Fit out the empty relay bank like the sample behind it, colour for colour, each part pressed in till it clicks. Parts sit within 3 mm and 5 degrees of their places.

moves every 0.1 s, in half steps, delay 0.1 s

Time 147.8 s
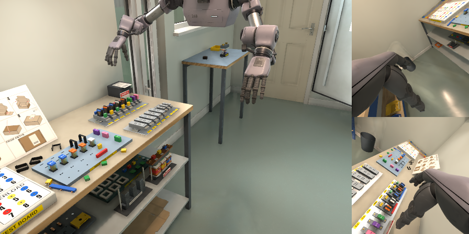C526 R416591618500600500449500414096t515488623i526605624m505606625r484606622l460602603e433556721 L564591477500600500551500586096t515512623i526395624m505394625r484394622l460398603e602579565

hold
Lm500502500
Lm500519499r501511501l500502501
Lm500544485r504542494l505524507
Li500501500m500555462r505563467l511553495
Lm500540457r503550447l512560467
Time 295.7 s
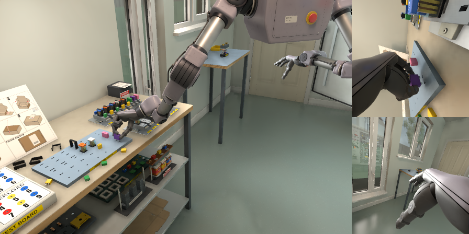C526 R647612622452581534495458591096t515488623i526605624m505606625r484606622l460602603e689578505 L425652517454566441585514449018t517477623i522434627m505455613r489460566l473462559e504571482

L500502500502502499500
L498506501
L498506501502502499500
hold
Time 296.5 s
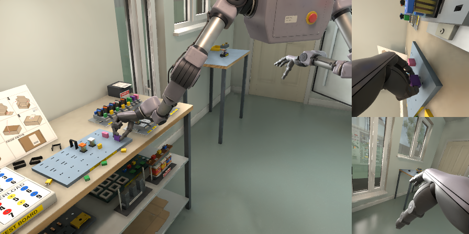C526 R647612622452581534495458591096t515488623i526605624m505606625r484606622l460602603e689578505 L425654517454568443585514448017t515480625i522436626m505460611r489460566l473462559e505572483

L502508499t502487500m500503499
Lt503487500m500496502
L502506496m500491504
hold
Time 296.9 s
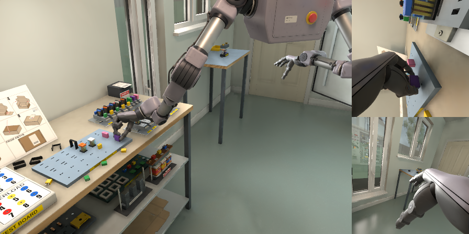C526 R647612622452581534495458591096t515488623i526605624m505606625r484606622l460602603e689578505 L425655518454568443585514448015t513479627i522436626m505463609r489460566l473462559e505572483

L502504496
L502494496t503498496m500499503
L502486496t502504496m500499504
L499484498t501502495m500501503
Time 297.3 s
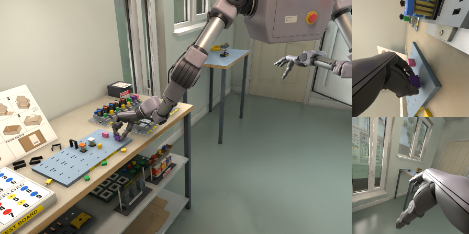C526 R647612622452581534495459591096t515488623i526605624m505606625r484606622l460602603e689578505 L425653517454568443585514449019t515483625i522439626m505459612r489460566l473462559e504570482

L497490500t501494494m500500503
L500496500t501487496i499508498m500500501
Lt502479498m500500497
hold
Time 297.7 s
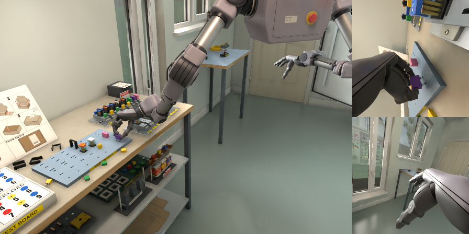C526 R647612622452581534495459591096t515488623i526605624m505606625r484606622l460602603e689578505 L425652517454568443585514449019t515483621i522439626m505459614r489460566l473462559e504569481

Lt502483499i499511497m500499497
L500500500498500501500t503486498i499514495m500500499
L500504503492500506500t503487498i499515495
L498508504486500512500m500500501
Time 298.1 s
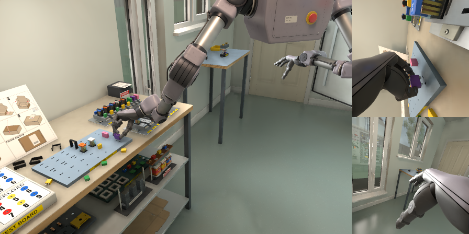C526 R647612622452581534495459591096t515488623i526605624m505606625r484606622l460602603e689578505 L425652517453567442584514448017t515479623i522436627m505458611r489460566l473462559e504569481

L498508507485500513500
L498506504486500512500
L498504504489500509500
L500506503492500506500
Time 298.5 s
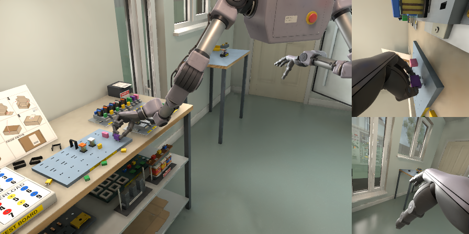C526 R647612622452581534495458591096t515488623i526605624m505606625r484606622l460602603e689578505 L424653518448555435583516447017t515480624i522437627m505458612r489460566l473462559e508577487

L500504503494500505500
hold
L500504500
L499508498
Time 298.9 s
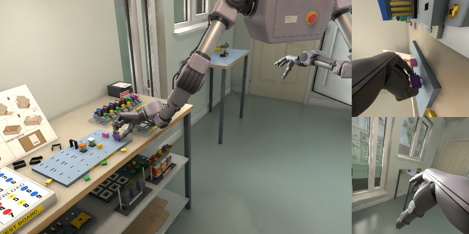C526 R647612622452581534495459591096t515488623i526605624m505606625r484606622l460602603e689578505 L424654518447552434583516446017t515480624i522437627m505458612r489460566l473462559e509579489

L500510500
L500510500
hold
hold
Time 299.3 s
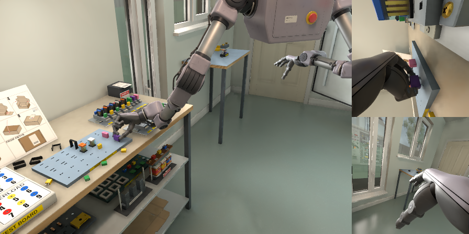C526 R647612622452581534495459591096t515488623i526605624m505606625r484606622l460602603e689578505 L424654518446552433583517446017t513480624i522437626m505459611r489460566l473462559e510580490

Lm500500501
Lm500500502
L503506497
L502496496m500499503
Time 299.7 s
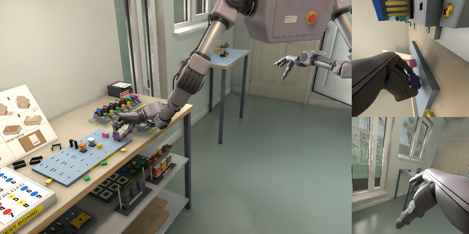C526 R646612622452581534495459591096t515488623i526605624m505606625r484606622l460602603e689578505 L424654518446552433583516446017t513480624i522438626m505459612r489460566l473462559e510580490

L502488496
L500486497
L498488501m500500498
hold
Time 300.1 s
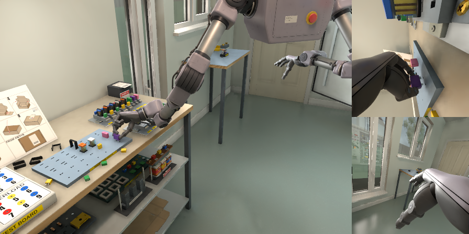C526 R647612622452581534495459591096t515488623i526605624m505606625r484606622l460602603e689578505 L424652518447553434583516446018t515480624i522437626m505458614r489460566l473462559e508578488

hold
hold
Lt502485497
hold
L500504500503494497500
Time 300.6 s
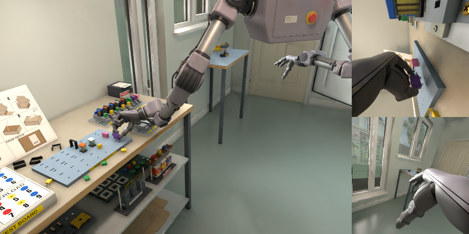C526 R647612622452581534495459591096t515488623i526605624m505606625r484606622l460602603e689578505 L424652518447553434583516446017t514480624i522437626m505458612r489460566l473462559e508578487

L503508500503488495500
L501506502503488495500
L501506502502492496500
L500506500
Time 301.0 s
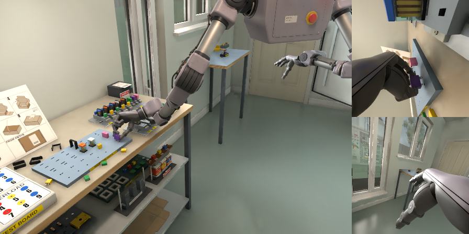C526 R647612622452581534495459591096t515488623i526605624m505606625r484606622l460602603e689578505 L424653518453556431587515453017t514480624i522437626m505458612r489460566l473462559e508579490

L502508499
L502508499
L500508500
hold
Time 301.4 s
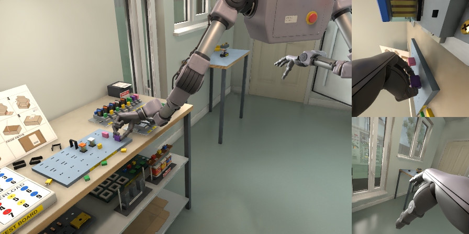C526 R647612622452581534495459591096t515488623i526605624m505606625r484606622l460602603e689578505 L424655518454556431587514453017t514480624i522437626m505458612r489460566l473462559e509580491

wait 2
Lt502489498i499510497
Lt501496499i500504499
Lt500501500i500499500
L499498498504498499500
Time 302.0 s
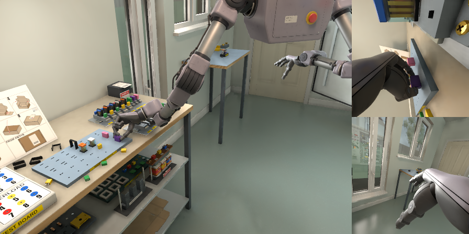C526 R647612622452581534495459591096t515488623i526605624m505606625r484606622l460602603e689578505 L424655518454556431587514453018t514481624i522436626m505458612r489460566l473462559e509580491

L497498497518498490500t500501500i500499500
L495496494533498480500
L494496490539496475500t501502500i501496499m500504488
L495496491536496478500t501504500i501491499m500504479
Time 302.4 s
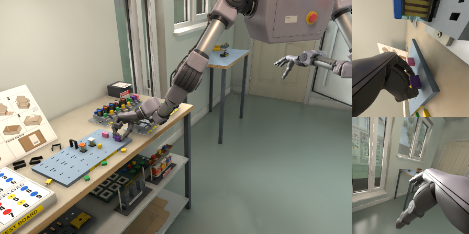C526 R647612623452581534495458591096t515488623i526605624m505606625r484606622l460602603e689578505 L424655518459567438589514456021t514482624i522435627m505458612r489460566l473462559e506575486

L499498496526498484500t501506500i501489499m500500473
L500500497512498493500t501505501i501491500m500497481
Lt500502501m500496487
L501500502502500499500t500499500i500499500m500498495
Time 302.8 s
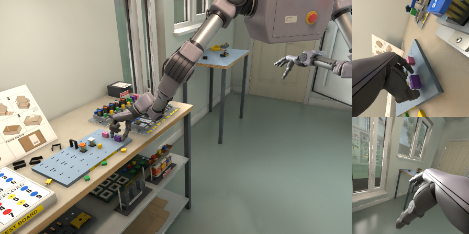C526 R647612622452581534495459591096t515488623i526605624m505606625r484606622l460602603e689578505 L424655517469581451591511460030t515488624i523424626m505460583r489460566l473462559e500565481

Lt500497500m500499496
Lt500497500m500498496
Lm500504502
Lm500501505
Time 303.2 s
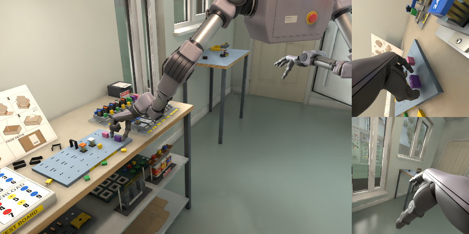C526 R647612622452581534495459591096t515488623i526605624m505606625r484606622l460602603e689578505 L424655517469582452591511460030t515485624i523423626m505458576r489460566l473462559e499565481

Lm500501505
Lm500500506
hold
Lm500501505
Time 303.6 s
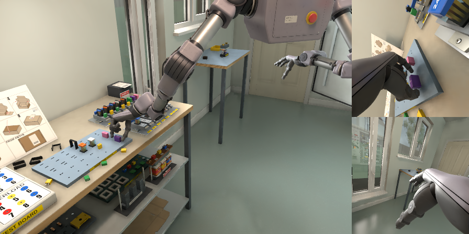C526 R647612622452581534495459591096t515488623i526605624m505606625r484606622l460602603e689578505 L424655517469582452591511460028t515485624i523423626m505460584r489460566l473462559e499565481

Lm500501505
Lm500501505
Lm500501505
Lm500501505
Lm500500505
Lm500500505
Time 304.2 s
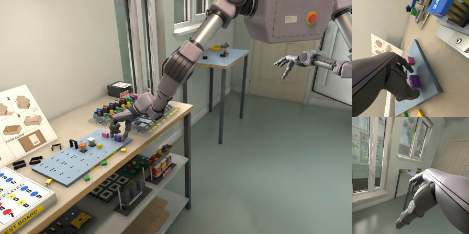C526 R647612622452581534495459591096t515488623i526605624m505606625r484606622l460602603e689578505 L424655517469582452591511460028t515485624i523423626m505462595r489460566l473462559e499565481

Lm500500505
Lt501493500i499507500m500500505
Lt501491500i499507501m500500505
Lt501493500i499507501m500499505
Lt501496500i499509500m500499505
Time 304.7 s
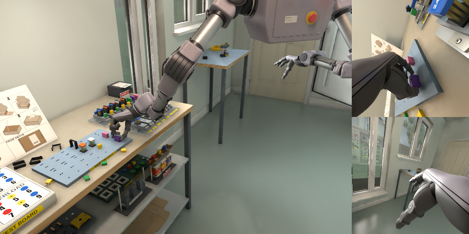C526 R647612622452581534495459591096t515488623i526605624m505606625r484606622l460602603e689578505 L424655517469582452591511460018t516479625i523430626m505462603r489460566l473462559e499565481

Lt501494500i499511499m500499505
Lt501493499i499511498m500499505
Lt502490499i499513497m500498505
Lt502488498m500498504
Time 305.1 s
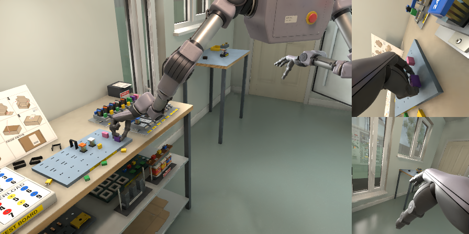C526 R647612622452581534495459591096t515488623i526605624m505606625r484606622l460602603e689578505 L424655517469582452591511460017t516479625i522435627m505459610r489460566l473462559e499565481

Lt502486497
Lt503484496
Lt503482495
Lt503482495
hold
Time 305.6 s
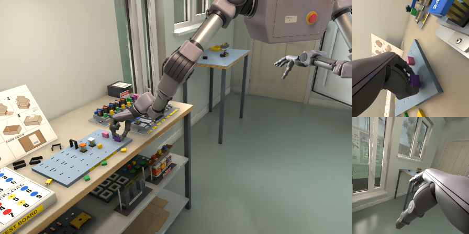C526 R647612622452581534495459591096t515488623i526605624m505606625r484606622l460602603e689578505 L424655517469582452591511460016t516478625i522435627m505459612r489460566l473462559e499565481

L497498500
L497486500
L500468503
L504442515
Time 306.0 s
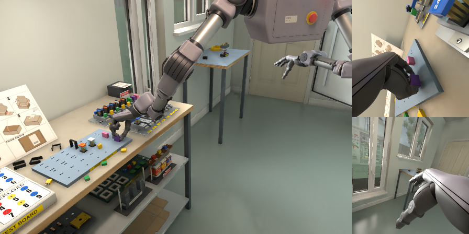C526 R647612622452581534495459591096t515488623i526605624m505606625r484606622l460602603e689578505 L424653517469582452591511460015t516476624i522433627m505459612r489460566l473462559e497561479

L516426531
L533424558500498500500
L548430582
L559444599
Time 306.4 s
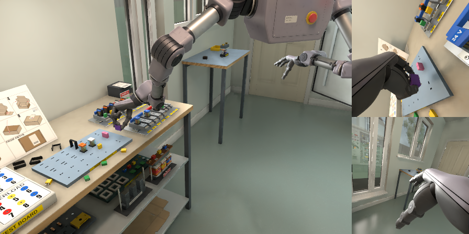C526 R646612622452581534495459591096t515488623i526605624m505606625r484606622l460602603e689578505 L429639525469582452591512461015t516476624i522433627m505459612r489460566l473462559e486547481

L560456606
L562470608499498498500
L564478614500498500500
L565486615500498500500
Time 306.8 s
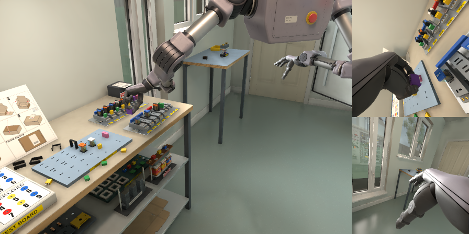C526 R647612622452581534495458591096t515488623i526605624m505606625r484606622l460602603e689578505 L441630547470582452592511462015t516476624i522433627m505459612r489460566l473462559e497568487

L565492612
L565498612498498501500
L564502614
L564510614500498500500
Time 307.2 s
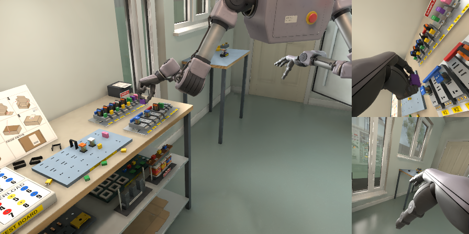C526 R647612622452581534495458591096t515488623i526605624m505606625r484606622l460602603e689578505 L453629568470582451592511463015t516476624i522433627m505459612r489460566l473462559e514588504

L563516612
L562526608
L562536608
L554550593500498500500
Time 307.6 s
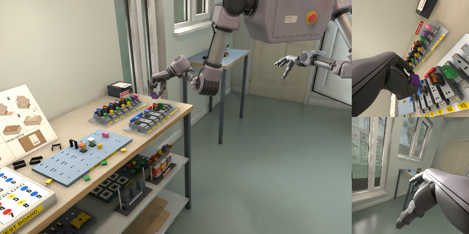C526 R647612622452581534495458591096t515488623i526605624m505606625r484606622l460602603e689578505 L468633594471582450593511464015t516476624i522433627m505459612r489460566l473462559e536599536

L542560572
L525558542
L510542515
L500524500
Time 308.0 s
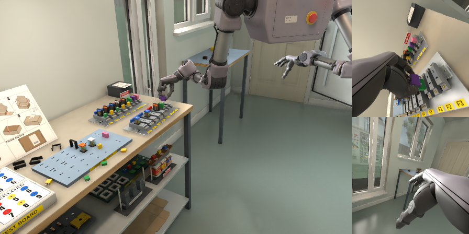C526 R647612623452581534495458591096t515488623i526605624m505606625r484606622l460602603e689578505 L476644607471581450593511465015t516476624i522433627m505459612r489460566l473462559e542598547

L499512498
hold
hold
hold
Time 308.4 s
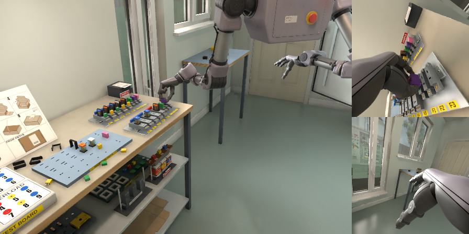C526 R647612622452581534495459591096t515488623i526605624m505606625r484606622l460602603e689578505 L476646607471582450593511464015t516476624i522433627m505459612r489460566l473462559e542598547

L499504498503504503500
L500508500505506506500
L502508499505506506500
L500506500504504505500
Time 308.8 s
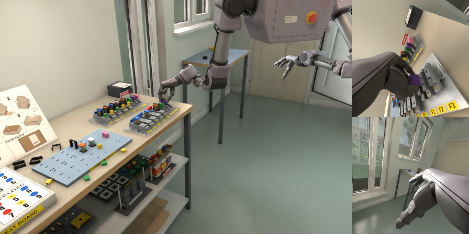C526 R647612622452581534495459591096t515488623i526605624m505606625r484606622l460602603e689578505 L475647607467582453591515462015t516476624i522433627m505459612r489460566l473462559e543598545

L499506498
L499506498
L500504500
hold
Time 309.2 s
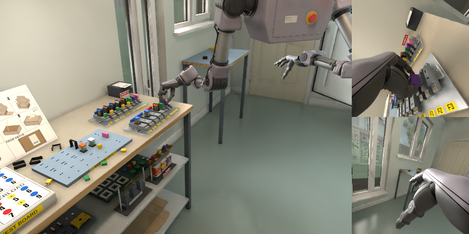C526 R647612622452581534495458591096t515488623i526605624m505606625r484606622l460602603e689578505 L475648607466582454591516461015t516476624i522433627m505459612r489460566l473462559e543598545

hold
hold
L502504499
L502508499
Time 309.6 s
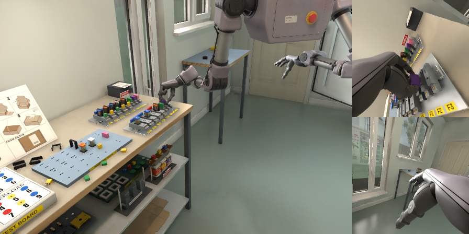C526 R647612622452581534495459591096t515488623i526605624m505606625r484606622l460602603e689578505 L475648607466582454591516461015t516476624i522433627m505459612r489460566l473462559e543598545

L502510496
L502514496t500501501
L503520495t500502501m500500501
L505524493t501499501m500500502
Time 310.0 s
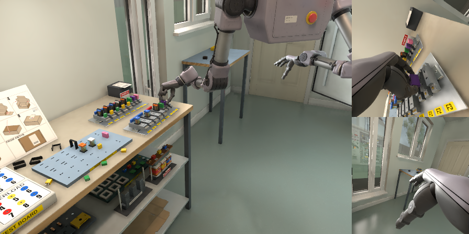C526 R646612623452581534495458591096t515488623i526605624m505606625r484606622l460602603e689578505 L475649607465582454591517461017t515479625i522435627m505460610r489460566l473462559e543598545

L509526492t501496501m500497505
L511530491t501493501m500494507
L511530488t501491500m500491508
L511530485
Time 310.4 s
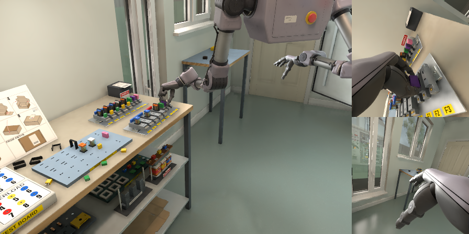C526 R646612623452581534495458591096t515488623i526605624m505606625r484606622l460602603e689578505 L475650608465582455590518461016t515481626i522437626m505462608r489460566l473462559e543598545

hold
hold
L508518488t501497499i499508498m500499502
L506506492t501499499i500503499m500500501
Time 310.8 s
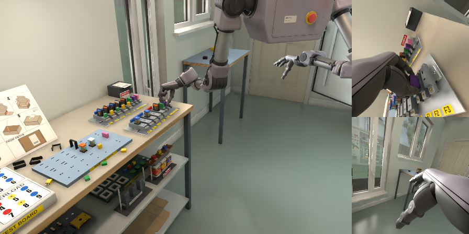C526 R646612623452581534495458591096t515488623i526605624m505606625r484606622l460602603e689578505 L475650608465582454591517461017t514480626i522436627m505460608r489460566l473462559e543598545

L505500493t500501500i500501500m500501500
L502496496i500501500
Lt500502500i500501499m500500499
L502496499t500502500i500501499
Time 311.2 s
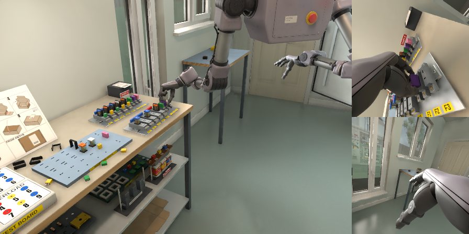C526 R647612622452581534495458591096t515488623i526605624m505606625r484606622l460602603e689578505 L475650607466582454591516461019t515481626i522433627m505461608r489460566l473462559e543598545

L502484499t500500499i500500499m500502489
L497470497t500499499i500498499m500501478
L486458483t500500499i500495498m500499478
L469454463t500503500i501492499m500497485
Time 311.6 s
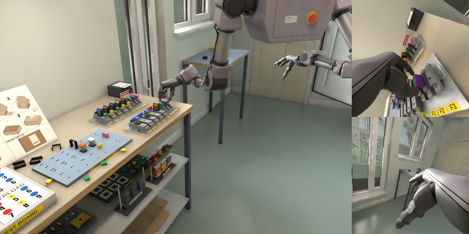C526 R647612623452581534495458591096t515488623i526605624m505606625r484606622l460602603e689578505 L474645606466582454591516461020t515481625i522430626m505462587r489460566l473462559e542599543

L445458434t500504500i501492500m500496490
L425466411499500498500m500498495
L416476400m500499496
L416482400499500498500m500498497
